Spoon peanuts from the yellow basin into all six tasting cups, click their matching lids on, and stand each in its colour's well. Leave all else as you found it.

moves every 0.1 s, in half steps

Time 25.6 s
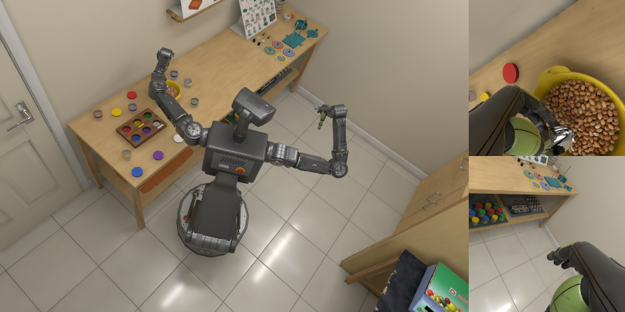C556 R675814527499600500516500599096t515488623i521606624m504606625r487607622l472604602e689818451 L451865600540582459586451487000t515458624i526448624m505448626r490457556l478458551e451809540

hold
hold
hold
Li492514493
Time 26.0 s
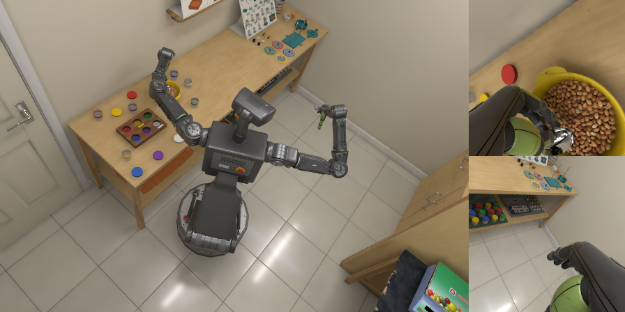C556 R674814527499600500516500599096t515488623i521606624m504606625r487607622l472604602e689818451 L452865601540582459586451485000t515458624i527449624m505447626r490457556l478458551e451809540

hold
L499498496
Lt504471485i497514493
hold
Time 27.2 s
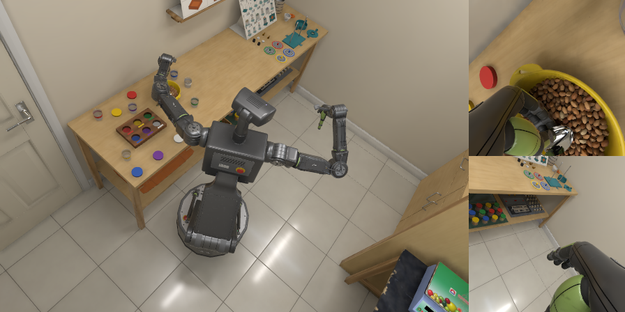C556 R675814527499600500516500599096t515488623i521606624m504606625r487607622l472604602e689818451 L454877600541578453582446482000t514458624i522447624m505448626r490457556l478458551e454815542

Le500496500
hold
hold
Li495513494
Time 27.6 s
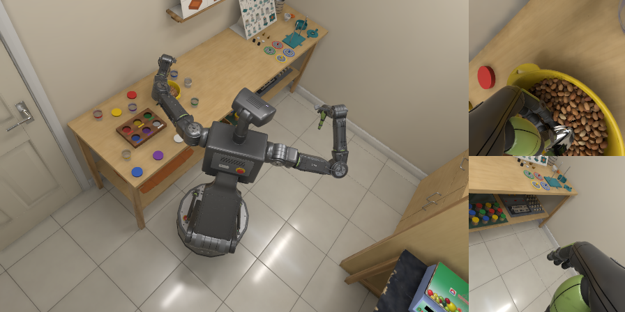C556 R675814527499600500516500599096t515488623i521606624m504606625r487607622l472604602e689817451 L454878600541578453582446482000t515458624i526447625m504448625r490457556l478458551e454814542

Lt503477489i496509496m501511493r500500501l500501501
Lt501496497i498498499m501498498r500501502
Lt500513500i500489501m501486501r500502505l501503505
Lt500517501i499489501m500485501r500502508l501502507
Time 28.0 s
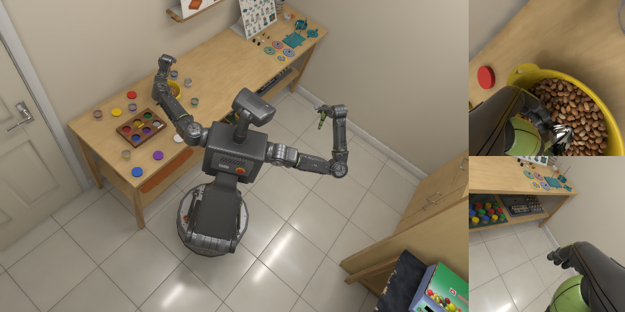C556 R675814527499600500516500599096t515488623i521606624m504606625r487607622l472604602e689817451 L454878600541578453582446482000t515459623i524444624m506444625r490458559l478460553e454814542

Lt500518502i500486501m501485501
L496500497t500509501i499489500m501489500r500501504
Lt500502500i500491500r500500502l500500502
Li500493500l500500501
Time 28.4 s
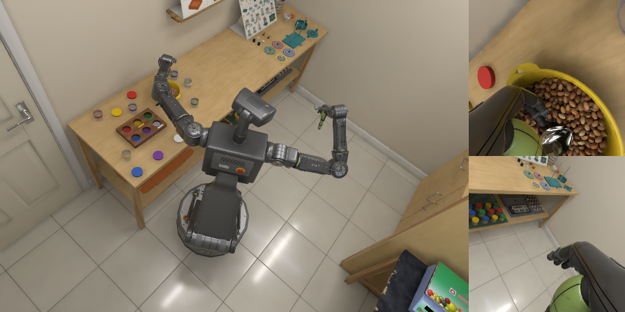C556 R675814527499600500516500599096t515488623i521606624m504606625r487607622l472604602e689817451 L454878600541578453582446482029t515475625i523432625m506430625r490460565l479461559e454814542

hold
Lt500499500i500497501
Lm500499500
Li501499501
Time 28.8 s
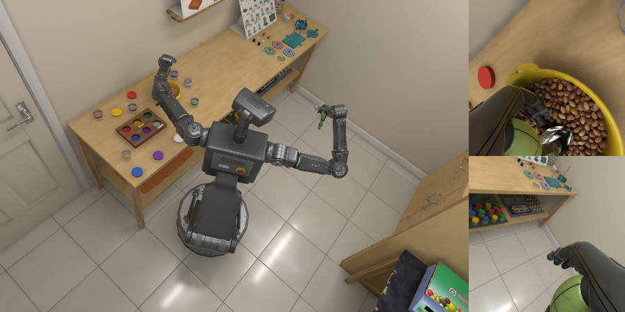C556 R675814527499600500516500599096t515488623i521606624m504606625r487607622l472604602e689818451 L454878600541578453582446482030t515474624i523429625m506429625r490460566l479461560e454814542

L491490505m500500501
L484474512i501500500m500500501
L484452514m500501501
L491434509i500501500
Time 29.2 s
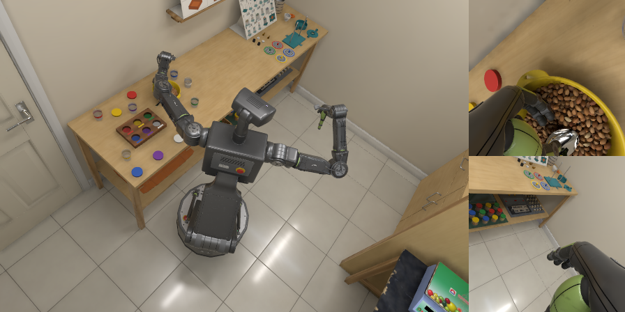C556 R675814527499600500516500599096t515488623i521606624m504606625r487607622l472604602e689818451 L452873603541578453582446482029t515474624i524430626m506430626r490460566l479461560e457813544

L496432503i500502500m500502500
L498442500i500503500
L500464498
L500484498m500501500
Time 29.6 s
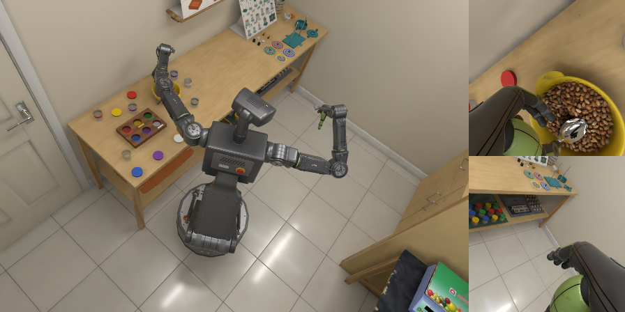C556 R675814527499600500516500599096t515488623i521606624m504606625r487607622l472604602e689818451 L452861603541578453582446482027t515474624i524432626m506432626r490460566l479461560e458808545

hold
hold
hold
hold
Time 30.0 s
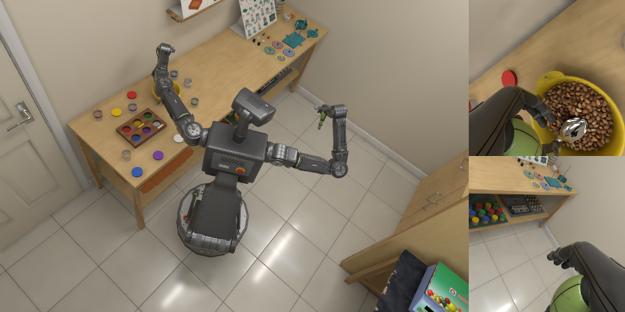C556 R675814527499600500516500599096t515488623i521606624m504606625r487607622l472604602e689817451 L452861603541578453582446482026t515474625i524433626m506433626r490460566l479461560e458808545

hold
hold
hold
B500500505
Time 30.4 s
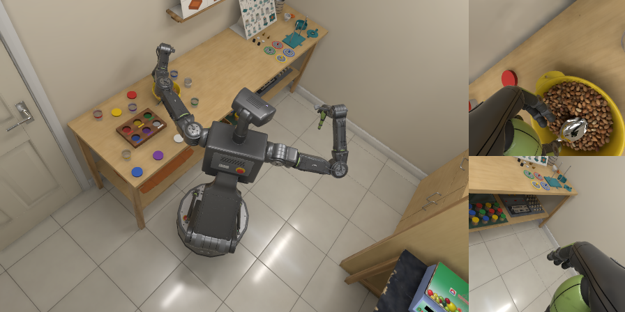C556 R675814527499600500516500599096t515488623i521606624m504606625r487607622l472604602e689817451 L452861603541578453582446482026t515474625i524433626m506433626r490460566l479461560e458808545

B499501513
B499502523
B499503532
B498503541
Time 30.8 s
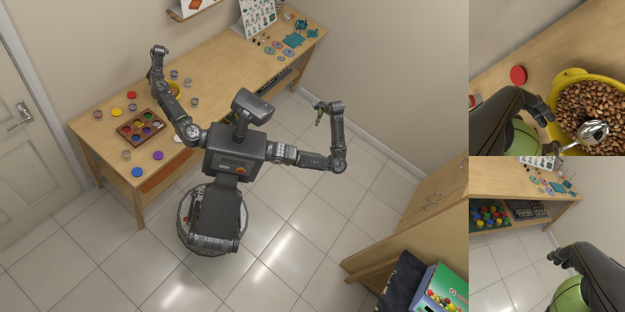C556 R670814534499600500510500599096t515488623i521606624m504606625r487607622l472604602e688818460 L442861596544578456583446487026t515474625i524433626m506433626r490460566l479461560e452808538

B497504549
L498498498 B497504556
B497504562
B496505568
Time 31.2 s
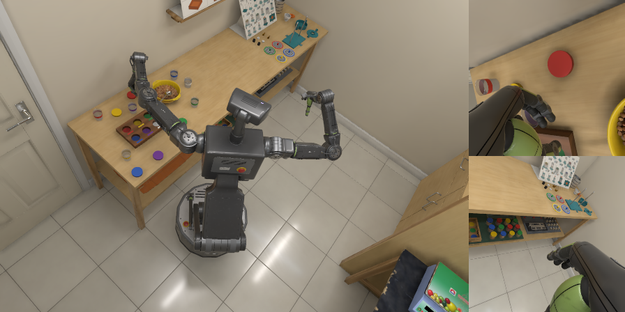C556 R654814551499600499494500600096t515488623i521606624m504606625r487607622l472604602e684818481 L419861575551578463584446501026t515474625i524433626m506433626r490460566l479461560e439808519

B496506573
B496506577
B496506580
B496506581
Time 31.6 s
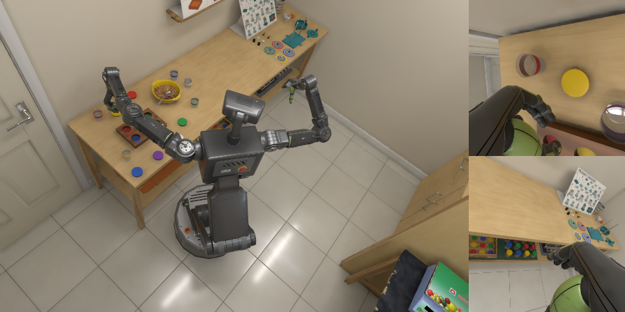C556 R631814568499600499474501597096t515488623i521606624m504606625r487607622l472604602e673818508 L396861545557578474582446518026t515474625i524433626m506433626r490460566l479461560e425808490

B496506581
B496505581
B496505579
B496506576
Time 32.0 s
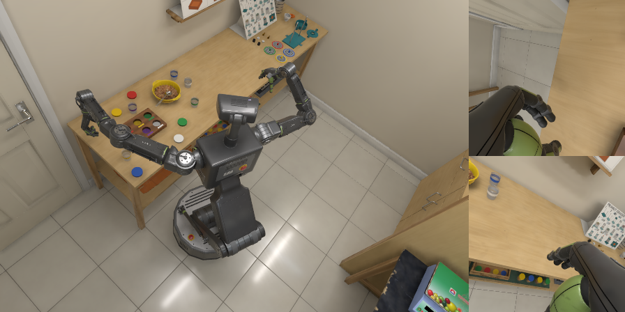C556 R596814583500600499449501586096t515488623i521606624m504606625r487607622l472604602e655817535 L376861497562578491574446540026t515474625i524433626m506433626r490460566l479461560e419808456

B496506571
B496505567
B497504561
B497504554
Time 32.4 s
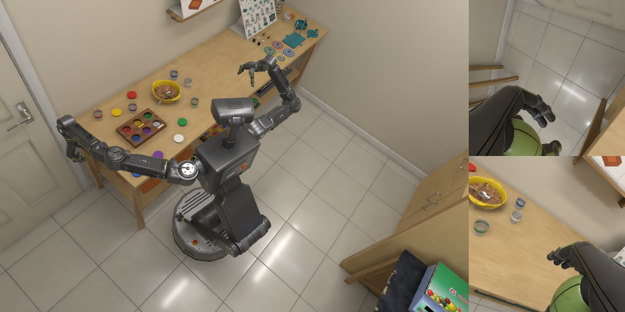C556 R570814587500600499434501575096t515488623i521606624m504606625r487607622l472604602e635817552 L370861462562578502566446553026t515474625i524433626m506433626r490460566l479461560e420808428

B498503546
B498503538
B499502529
B499502520
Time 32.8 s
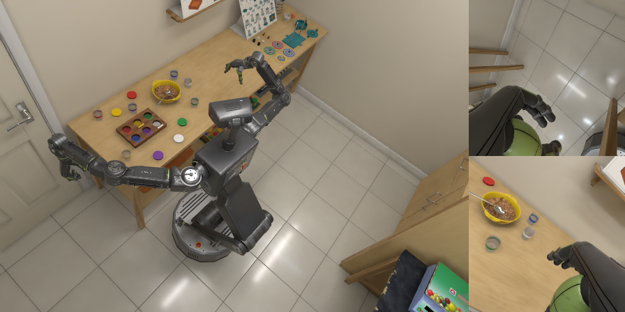C556 R552814587500600499424501566096t515488623i521606624m504606625r487607622l472604602e622817561 L370861437562578510558446561026t515474625i524433626m506433626r490460566l479461560e424808411

B499501510
hold
hold
hold
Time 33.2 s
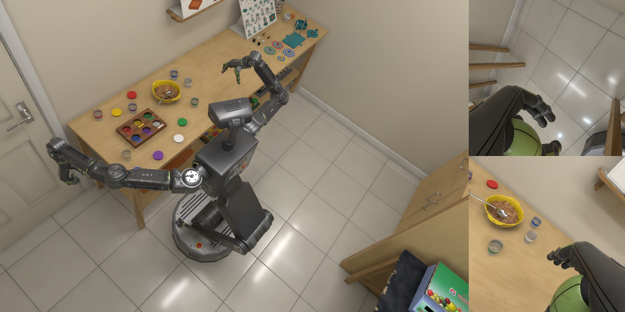C556 R548814587500600499423501564096t515488623i521606624m504606625r487607622l472604602e620817562 L370861432561578512557446562026t515474625i524433626m506433626r490460566l479461560e424808409

hold
hold
R491504495504492497500t500505501i500495501m500494500r500494500l500496502 L508494501503508504500
R479510489511480491500t500512501i500488501m500488500r500488500l500491505 L515490506505518509500
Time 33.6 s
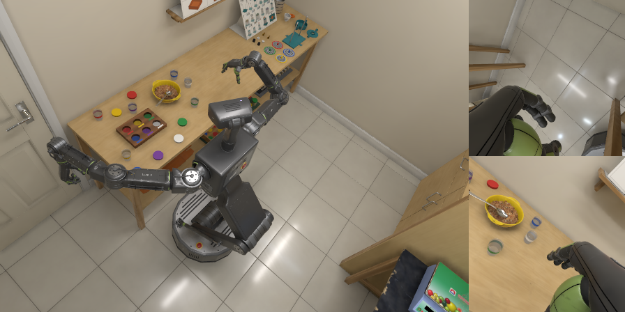C556 R548814587500600499422500563096t515488623i521605624m504606625r487607622l472604602e621817562 L370861432561578512557446562026t515474625i524433626m506433626r490460566l479461560e425808407

R464518483518468486500i500486501m500488500r500488500 L521486509508530513500
R452522482522460483500t500513500i500488500m500488500r500488500l501494503 L529484512512540516500
R446528479525456481500t500512500i500489500m500488500r500488500l501492503 L534480517514546520500
R445530477527454481500t500513500i500489500m500488500r500488500l501490502 L536478519513550522500
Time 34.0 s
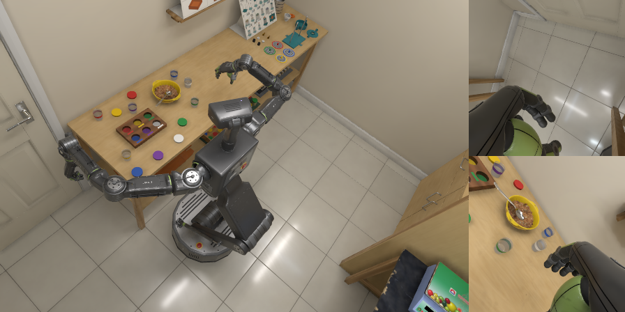C556 R538820584511598517408504538068t515505624i521587626m504589625r488589622l472594608e621807561 L376858435552585501579451538026t515474625i524433626m506433626r490460566l479461560e427806392

R444530479527452481500t500513500i500489500m500488500r500488500l500490502 L538476519515552522500
R444530479527450481500t500511500i500488500m500488500r500488500l500487500 L538478517515550520500
R447530477527450481500t500510500i500488500m500488500r500488500l500488500 L538478517515550520500
R446530479529450482500t500509500i500494500m500493500r500495500l500489500 L538478517515552520500
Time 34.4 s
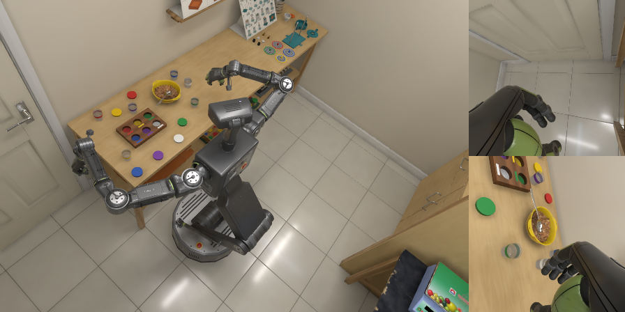C556 R526826580514590541401514504039t515519624i521572626m504573625r488573622l473577609e617791560 L383853439536593494593464499026t515474625i524433626m506433626r490460566l479461560e433807378

R448530479528450484500t500504500i500495500m500495500r500495500l500496500 L538478517515552522500
R448530479528450486500t500503500m500497500r500497500l500496500 L538480515513550522500
R450530481528450486500t500501500m500499500e453464508 L538480515514550520500
R452530482528450484500t501508498i500495498m500497499e450468510 L538480515515550520500
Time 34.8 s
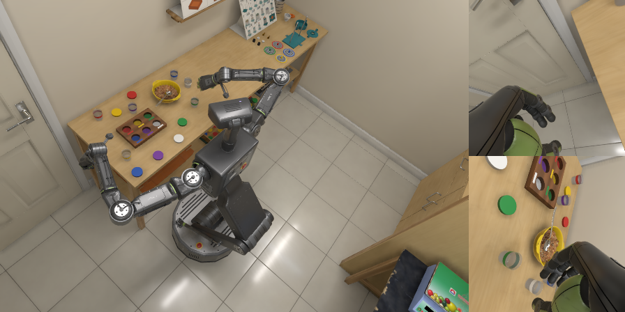C556 R515833577505577563408529473029t515524624i521568626m504568625r488569622l473571609e608779561 L390849442517598493590481460026t515474625i524433626m506433626r490460566l479461560e439809368

R452532482528450486500t500503500i500498500m500499500 L536480515514548520500
R452530482528452488500t500506498i500496499m500497499 L533482512512542518500
R454530482530452488500t499497501i500502501m500500501 L525486509510532513500
R454530482530450488500m500501500 L517490506507524509500
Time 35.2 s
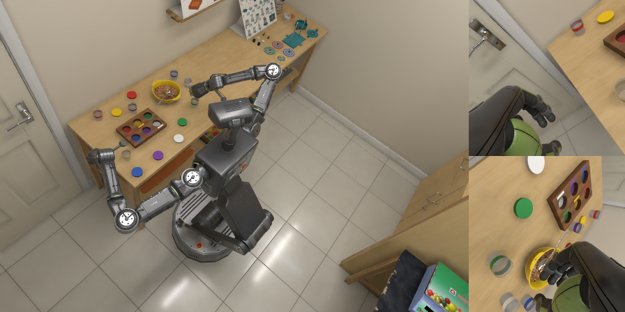C556 R503839573487562577427547451020t515530623i521564625m504566625r488568622l473570609e596773562 L396846445502600499574498433026t515474625i524433626m506433626r490460566l479461560e444811361

R456530484530450488500 L510494503503512504500
R455530486530452488500
R455530486532452490500i500501500
R455530486531452492500
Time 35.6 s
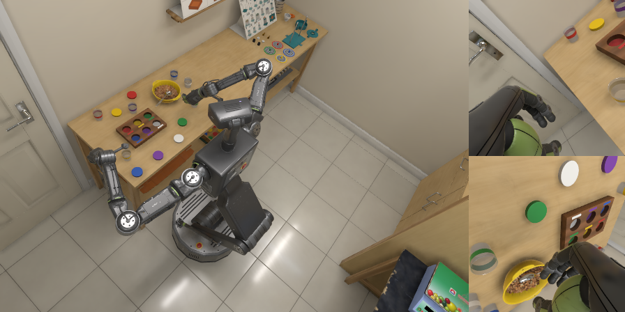C556 R492845570463546581452565441026t515526624i521567626m504568625r488568622l473570609e583770564 L397845445500600500571500429026t515474625i524433626m506433626r490460566l479461560e445811359

R457530486531452492500e452510512
R459530489533452492500e454514512
R459528491533452492500e454514510
R457528488533452494500e455516508
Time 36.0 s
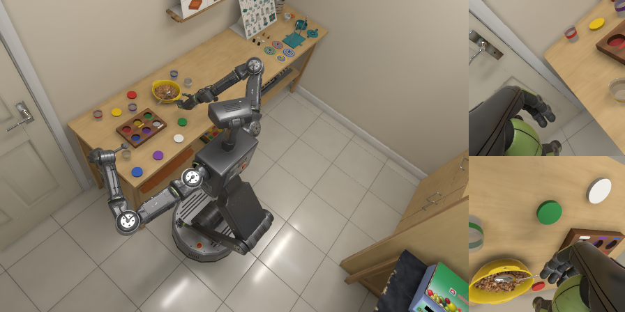C556 R482851567437530572478582447027t515526624i521567626m504568625r488568622l473570609e573772566 L397845445500600500571500429026t515474625i524433626m506433626r490460566l479461560e445811359

R457528488535452497500e457520508
R457530490535452497500e459522509
R459526491533454496500e461522507
R463524493531458498500
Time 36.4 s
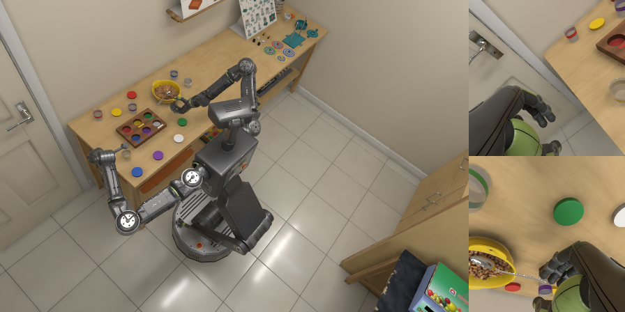C556 R471857564415516551496593465027t515526624i521567626m504568625r488568622l473570609e563777567 L397845445500600500571500429026t515474625i524433626m506433626r490460566l479461560e445811359

R471518494524466499500
R480512495516478498500
R492504497508488499500
R500500500
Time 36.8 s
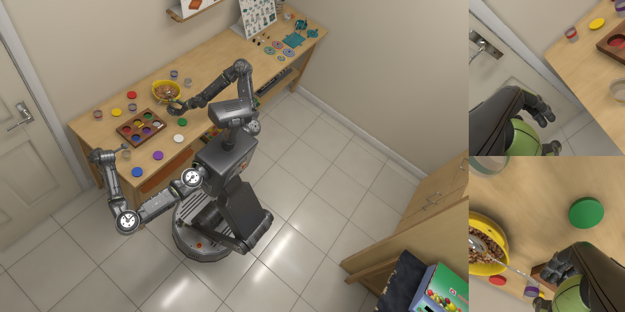C556 R465861562407511536503597478027t515526624i521567626m504568625r488568622l473570609e559779568 L397846446500600500571500429026t515474625i524433626m506433626r490460566l479461560e445811359

hold
R504498501500502500500
hold
R502498500
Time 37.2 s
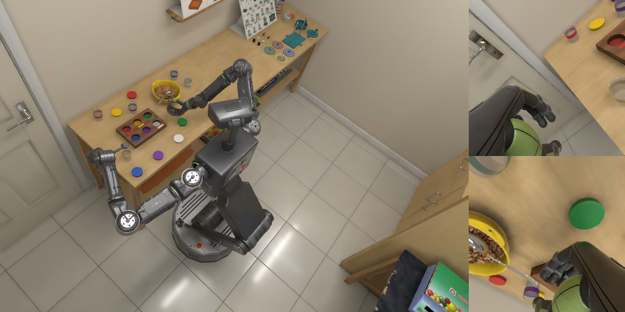C556 R466861562407511536503597478027t515526624i521567626m504568625r488568622l473570609e559779568 L397845445500600500571500429026t515474625i524433626m506433626r490460566l479461560e445811359

hold
hold
R504496501
R506496501 L506496501
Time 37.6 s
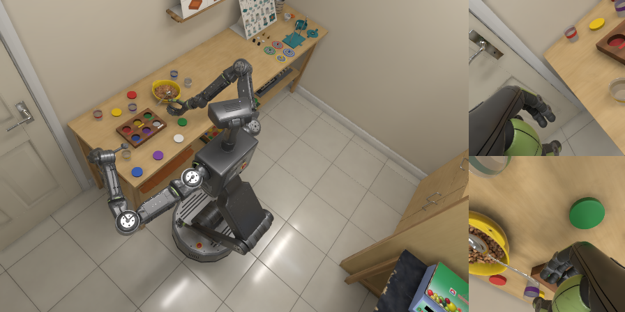C556 R465861562407511536503597478027t515526624i521567626m504568625r488568622l473570609e559779568 L397846445500600500571500429026t515474625i524433626m506433626r490460566l479461560e445811359

hold
hold
hold
hold
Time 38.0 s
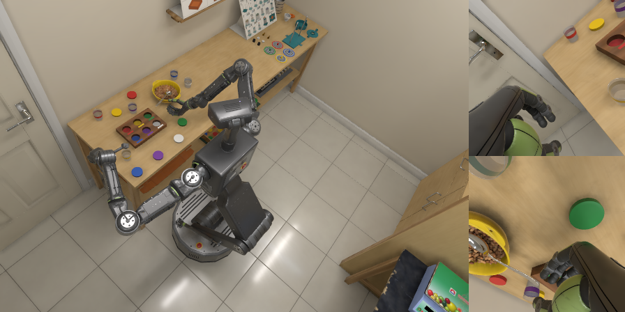C556 R466860562407511536503597478027t515526624i521567626m504568625r488568622l473570609e559779568 L397845446500600500571500429026t515474625i524433626m506433626r490460566l479461560e445811359

hold
hold
hold
hold
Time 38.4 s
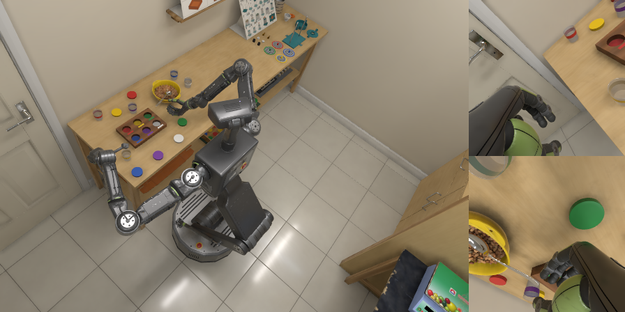C556 R466860562407511536503597478027t515526624i521567626m504568625r488568622l473570609e559779568 L397845446500600500571500429026t515474625i524433626m506433626r490460566l479461560e445811359

R522496513
R545494528
R565492541
R576490548
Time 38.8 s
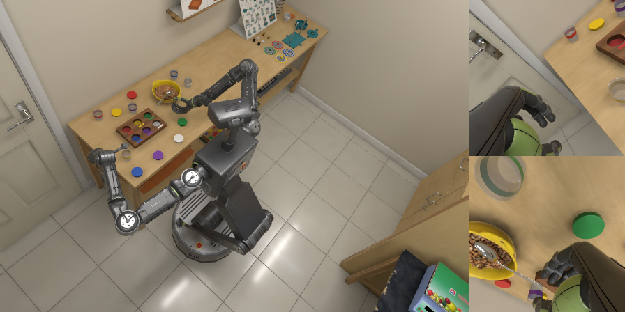C556 R474860568407511536503597478027t515526624i521567626m504568625r488568622l473570609e569779569 L397845446500600500571500429026t515474625i524433626m506433626r490460566l479461560e445811359

R580490551
R580490553
R580492553
R580492553
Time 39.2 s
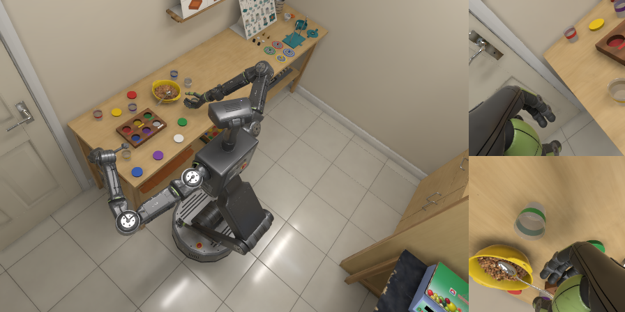C556 R489858577407511536503597477027t515526624i521567626m504568625r488568622l473570609e589778567 L398845446500600500571500429026t515474625i524433626m506433626r490460566l479461560e445811359

R580490553
R578490551
R567492543 L500498500
R550494533
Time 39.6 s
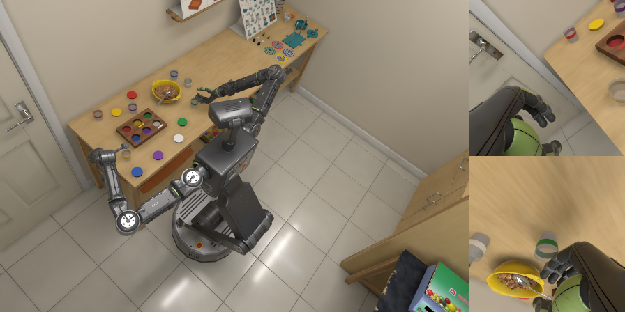C556 R507856589407511536502597477027t515526624i521567626m504568625r488568622l473570609e604776561 L398845446500600500571500429026t515474625i524433626m506433626r490460566l479461560e445811359

R526496520
R509498507
hold
hold
hold
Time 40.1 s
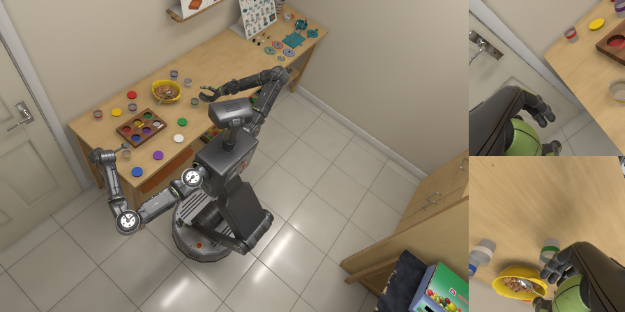C556 R511856591407511536502597477027t515526624i521567626m504568625r488568622l473570609e606776559 L397845446500600500571500429026t515474625i524433626m506433626r490460566l479461560e445811360

R500498500 L502498500
R498498500
hold
hold
R500498500
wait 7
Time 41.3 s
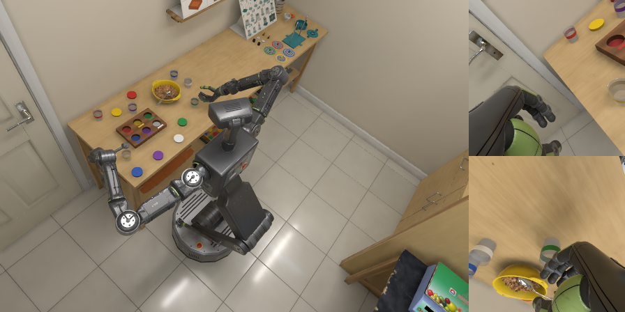C556 R510856591407511536502597477027t515526624i521567626m504568625r488568622l473570609e606776560 L398845446500600500571500429026t515474625i524433626m506433626r490460566l479461560e445811360

R504502472
R508504443
R505504418
R496504405
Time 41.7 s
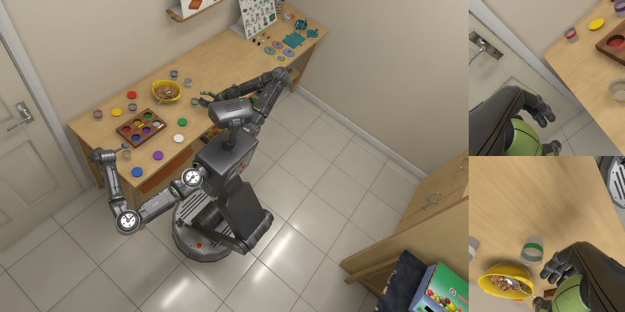C556 R511857578407511536502597478027t515526624i521567626m504568625r488568622l473570609e609776559 L398845446500600500571500429026t515474625i524433626m506433626r490460566l479461560e445811360

R478508404e489524519
R457510414e461534537
R440508438500500498500e427524545
R429506458e404508540
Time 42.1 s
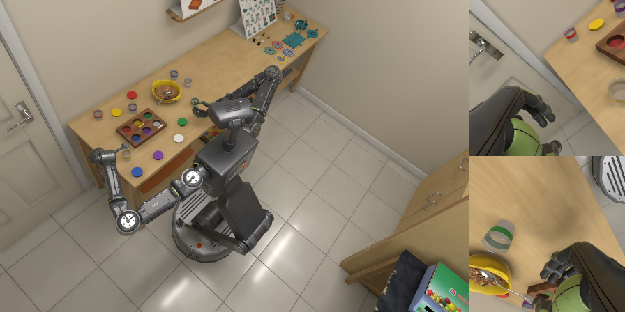C556 R501859562408511537503597478027t515526624i521567626m504568625r488568622l473570609e600781565 L398845446500600500571500429026t515474625i524433626m506433626r490460566l479461560e445811360

R417506473e389498532
R405506487e380494520
R399504499e382492509
R396502508500498502500e391492500
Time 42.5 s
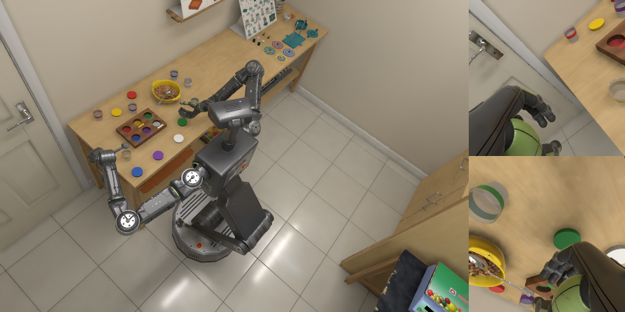C556 R480861560408512537504597478027t515526624i521567626m504568625r488568622l473570609e575781570 L397845446500600500571500429026t515474625i524433626m506433626r490460566l479461560e445811360

R405500514
R423500516
R450500512
R481498508
